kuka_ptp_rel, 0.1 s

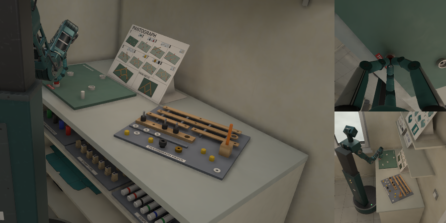R joints 9 23 94 39 -101 119, 521 1 834, 0 0 -100, -41 -91 0, 6, tips 0 -11 152, 10 6 153, -10 6 152. Torso joints 641. Base. Camera -903 -375 1393, 90 -9 -43, -5 -99 12

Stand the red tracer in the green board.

GRIP(12.0)
SET_thumb({thumb_x 0.0, thumb_y -2.6, thumb_z 0.4})
SET_index({index_x 1.9, index_y 1.2, index_z 0.3})
SET_middle({middle_x -2.3, middle_y 1.2, middle_z 0.3})
